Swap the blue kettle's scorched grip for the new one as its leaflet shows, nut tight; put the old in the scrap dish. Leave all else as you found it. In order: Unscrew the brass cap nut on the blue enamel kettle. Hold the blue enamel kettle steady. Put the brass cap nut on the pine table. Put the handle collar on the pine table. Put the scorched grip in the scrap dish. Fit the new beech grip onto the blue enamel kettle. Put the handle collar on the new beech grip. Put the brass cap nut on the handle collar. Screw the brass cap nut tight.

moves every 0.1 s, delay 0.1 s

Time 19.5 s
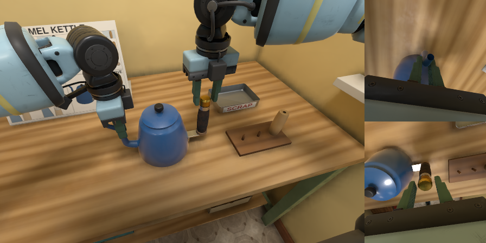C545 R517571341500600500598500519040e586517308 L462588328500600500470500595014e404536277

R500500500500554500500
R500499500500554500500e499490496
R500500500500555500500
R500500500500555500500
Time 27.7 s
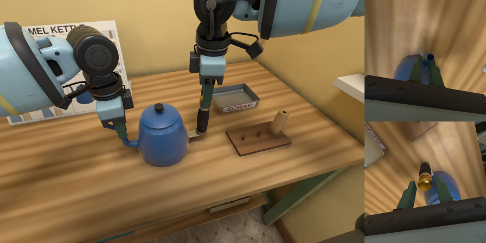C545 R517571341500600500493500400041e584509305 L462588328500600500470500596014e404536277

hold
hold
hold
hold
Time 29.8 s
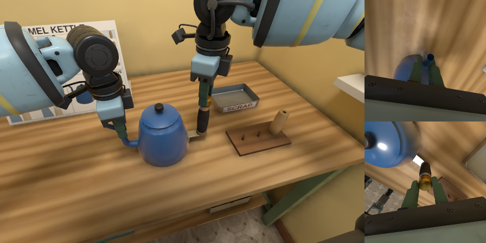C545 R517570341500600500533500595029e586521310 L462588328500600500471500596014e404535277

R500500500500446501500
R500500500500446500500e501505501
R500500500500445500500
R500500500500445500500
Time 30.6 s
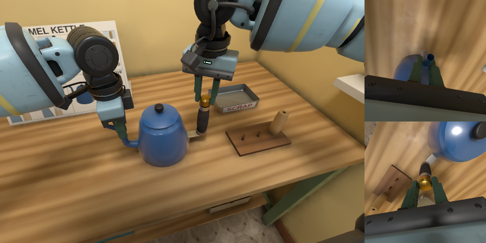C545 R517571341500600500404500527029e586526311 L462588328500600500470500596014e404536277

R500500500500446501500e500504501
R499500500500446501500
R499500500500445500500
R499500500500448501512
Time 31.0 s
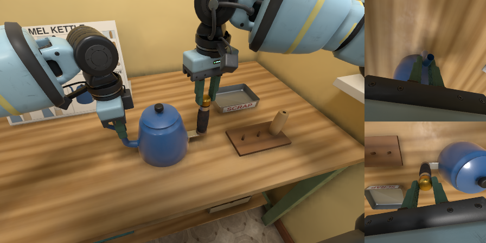C545 R517571341501600500414500449029e586528312 L462588328500600500470500596014e404536277

R499500500500468501500
R500500500500489500500
hold
R500500500500500500500
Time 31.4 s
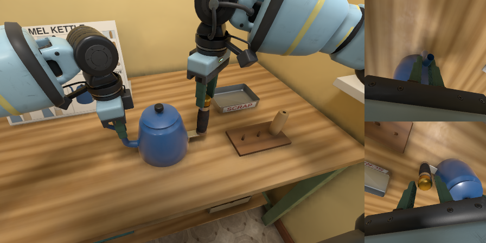C545 R517570341500600500440500420041e586530312 L462588328500600500470500596014e404536277

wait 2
R500500500500522500500e500494499
R500500500500544500500
R500500500500553500500
R500500500500553500500
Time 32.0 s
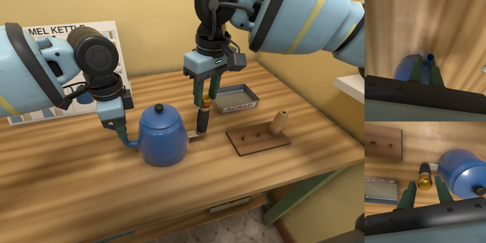C545 R517571341500600500413500451041e586529312 L462589328500600500470500596014e404536277

R500500500500553500500e501493498
R500500500500553500500
R500500500500553500500
R499500500499553500500
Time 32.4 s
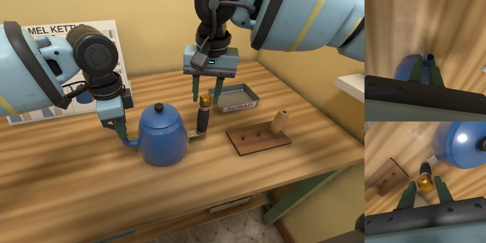C545 R517570341500600500404500527041e586526311 L462588328500600500470500595014e404536277

R500500500499553500500e501494498
R500500500500553500500
R500499500500553500500
R500500500500553500500
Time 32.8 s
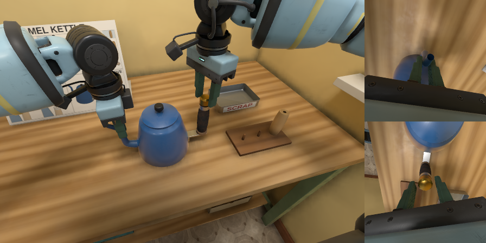C545 R517570341500600500452500588041e586524310 L462588328500600500470500596014e404536277

R500500500500553500500e500492498
R500500500500553500500
R500500500500553500500
R500500500500553500500
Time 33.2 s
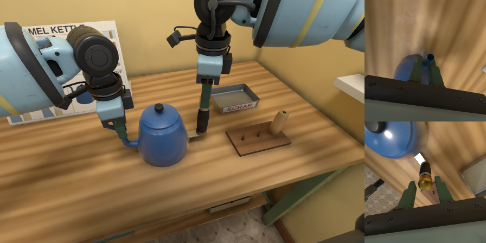C545 R517571341500600500528500596041e586522310 L462588328500600500470500596014e404536277

R500500500500553500500e500491497
R500500500500553500500
R500500500500553500500
R500500500500553500500
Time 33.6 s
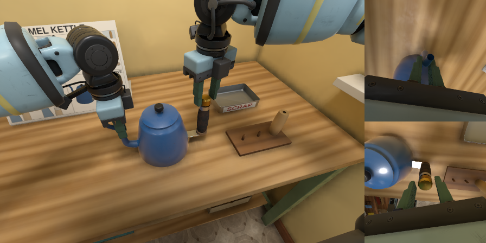C545 R517570341500600500588500547041e586519309 L462588328500600500470500596014e404536277

R500500501500553500500
R500500501500550500500e499491497
R500500500500531500500
R500499499500511500500
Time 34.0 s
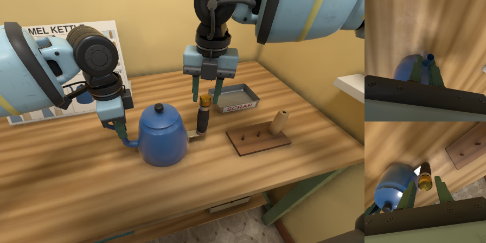C545 R517571341500600500597500476041e586516308 L462588328500600500470500596014e404536277

R500500500
R500500500500500500460
hold
R500500500
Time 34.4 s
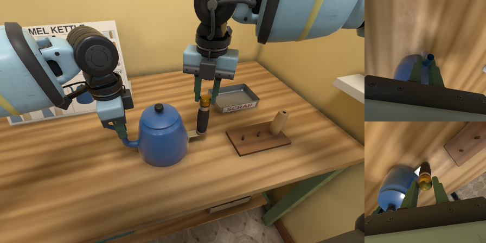C545 R517571341500600500596500472030e586515308 L462588328500600500470500596014e404536277

hold
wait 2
R500500500500477500500
R500500500500454500500
R500500500500446500500
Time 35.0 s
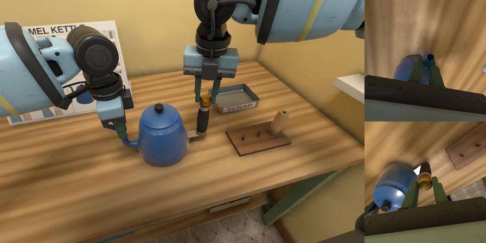C545 R517571341500600500600500495029e586516308 L462588328500600500470500596014e404536277

R500500500500446500500e500506502
R500500500500445500500
R500500500501445500500
R500500500500446500500
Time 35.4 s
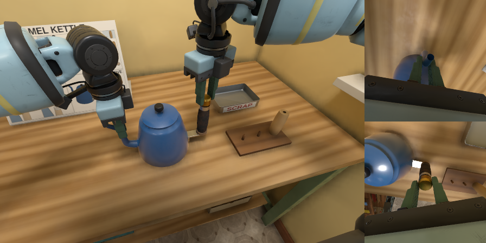C545 R517570341500600500573500569029e586519309 L462588328500600500470500596014e404536277

R500500500500445500500e500503501
R500500500501445500500
R500500500501446500500
R500500500501445500500
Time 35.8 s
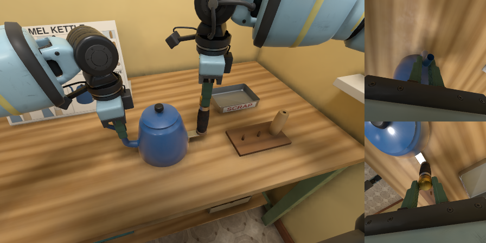C545 R517570341500600500500500600029e586522310 L462588328500600500470500596014e404536277

R500500500501445500500
R500500500501445500500e501505501
R500500500501445501500
R500500500501445501500
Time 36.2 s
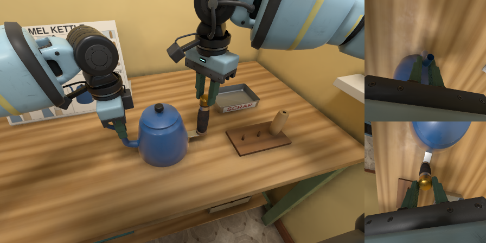C545 R517570341500600500427501568029e586525311 L462588328500600500470500596014e404536277

R499500500501446501500e500504501
R500500500500446500500
R500499500500449500500
R499497500500467500500
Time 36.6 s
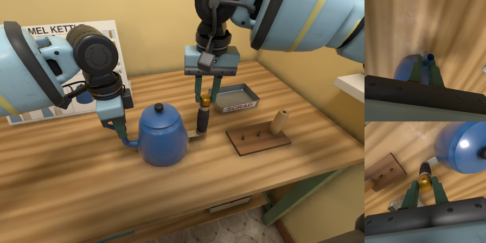C545 R517570341500600500400500495029e586527311 L462588328500600500470500596014e404536277

R500496500
R500497499
R500498500
hold
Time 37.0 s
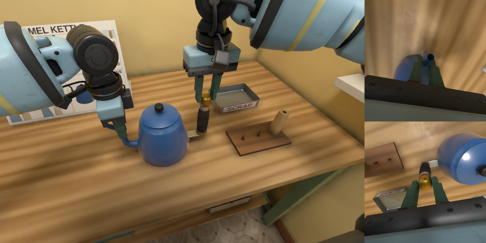C545 R517569341500600500403500476029e586527311 L462588328500600500470500596014e404536277

hold
hold
R500493499
R501487497
R504490492
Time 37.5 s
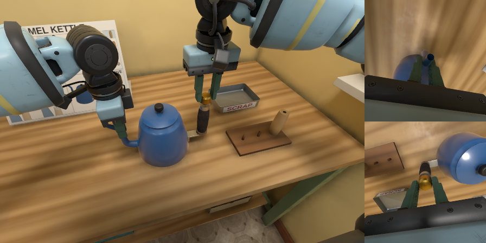C545 R517568341500600500403500476029e586527311 L462588328500600500470500596014e404536277

R508500485e512497496
R514508476e520501494
R519513469e527506492
R521517463e530507490
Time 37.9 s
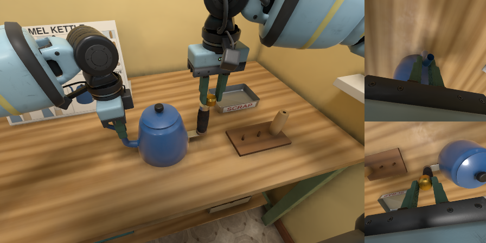C545 R520567335500600500403500476029e591526309 L462588328500600500470500596014e404536277

R522518461
R522523461
R520528465
R515536473
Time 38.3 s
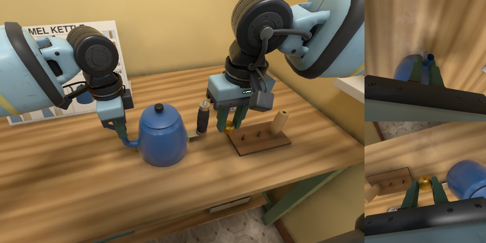C545 R529576318500600501403500476029e604530304 L462588328500600500470500596014e404536277

R510543482
R505546491499499500500e507518498
R502545497
R500538499
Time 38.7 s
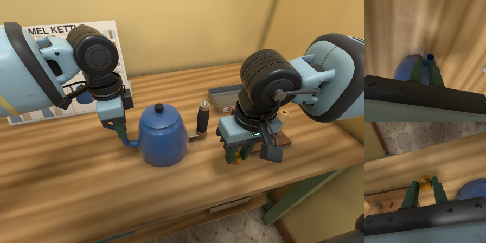C545 R534593310500600500403500476029e610538302 L462588328500600500470500596014e404536277

R499528499
R500517500
R500510500
hold
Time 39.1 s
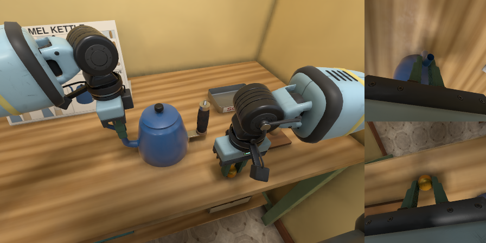C545 R534606310500600500403500475029e610544303 L462588328500600500470500596014e404536277

hold
hold
R500500500500500500517
hold
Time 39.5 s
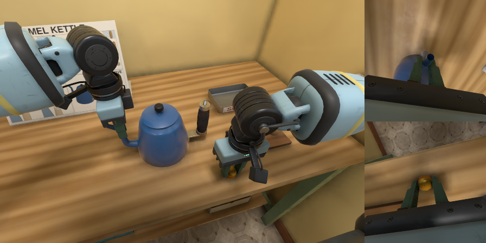C545 R534607310500600500403500475029e610545303 L462588328500600500470500596014e404536277

hold
hold
R500495500
R500485500
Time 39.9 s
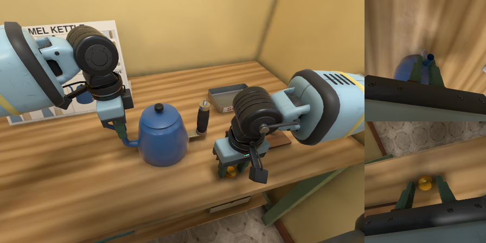C545 R534607310500600500403500475046e610545303 L462588328500600500470500596014e404536277

R500473500
R499462500
R500455500e499476499
R500451501
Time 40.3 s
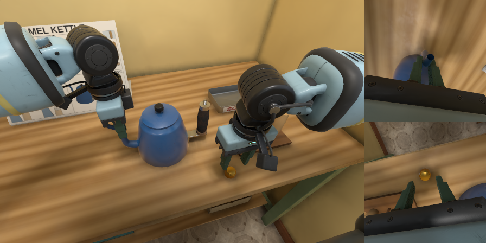C545 R534594310500600500403500475046e610540302 L462588328500600500470500596014e404536277

R498450503
R496451506
R492456515
R486464525e480481507
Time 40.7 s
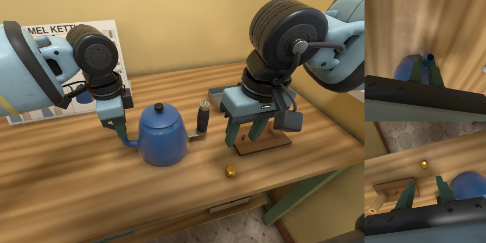C545 R533573312500600500403500475046e609530302 L462588328500600500470500596014e404535277

R480477534e473486511
R477489540e470493513
R476498542e469497513
R477502541
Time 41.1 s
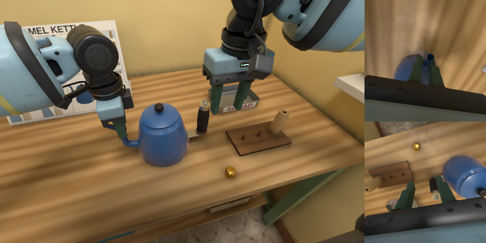C545 R524564327500600499403500475046e598525306 L462588328500600500470500596014e404536277

R481503535
R486503526
R492502516
R497502506
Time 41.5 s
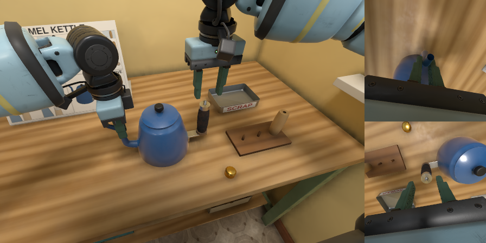C545 R517565340500600499403500475046e587525310 L462588328500600500470500595014e404536277

hold
R500501500501501500500
hold
hold
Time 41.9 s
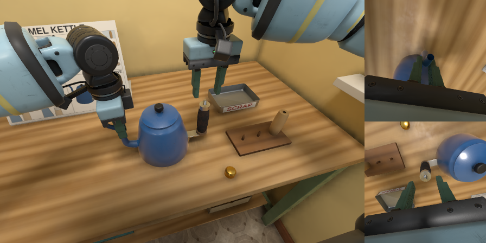C545 R517565341500600500403500476046e586525311 L462588328500600500470500595014e404536277

R500507500
R500514500
R500520500
R500520500
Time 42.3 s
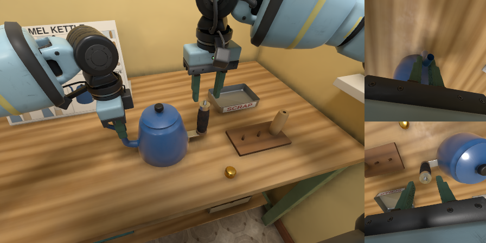C545 R517569341500600500403500476046e586527311 L462588328500600500470500595014e404536277

R500516500
R500510500
R500505500
hold
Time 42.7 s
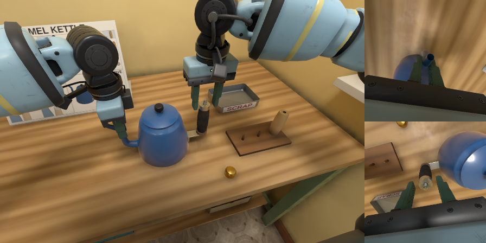C545 R517575341500600500403500476046e587530312 L462588328500600500470500595014e404536277

hold
R499500500500500500460
R499500500500500500460
R500500500500500500464
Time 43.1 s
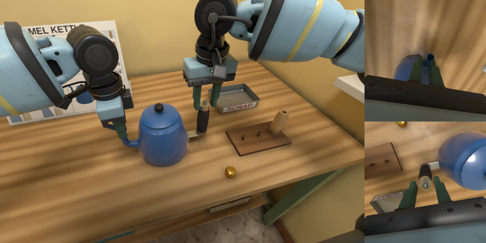C545 R517575341500600500403500476030e587530312 L462588328500600500470500595014e404536277

hold
hold
hold
R500491500
R500482500
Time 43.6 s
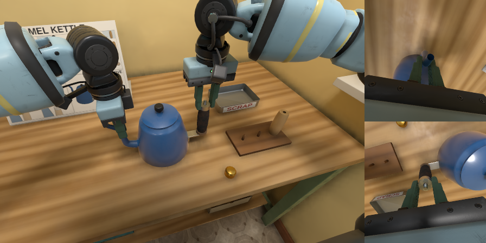C545 R517575341500600500403500476028e587530312 L462588328500600500470500596014e404536277

R500478500
R501481499
R504491494e505493497
R509501487e512497496
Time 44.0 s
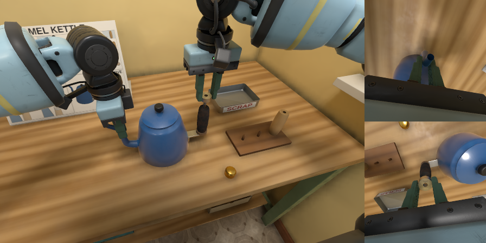C545 R517567341500600500403500476028e586527311 L462588328500600500470500596014e404536277

R515512479e521503494
R520520473
R523526470
R522532470
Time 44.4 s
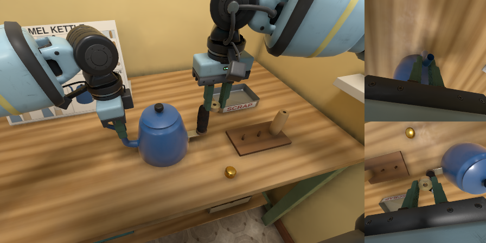C545 R523571332500600501403500476028e595528308 L462588328500600500470500596014e404536277

R517540476
R512546483
R506548491
R502547497e503519500
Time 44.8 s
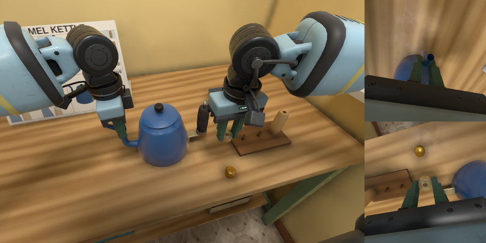C545 R530588322500600500403500476028e605536305 L462588328500600500470500596014e404536277

R501540499e499515501
R500530500500499500500e499512501
R500520500
R500511500
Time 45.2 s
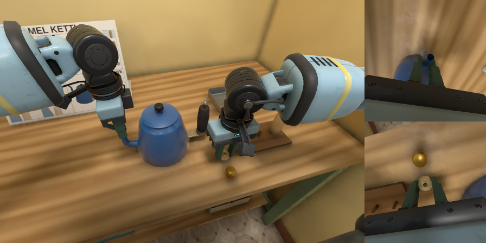C545 R531605321500600500403500476028e605543305 L462588328500600500470500596014e404535277

R500505500
hold
hold
R500501500500500500520
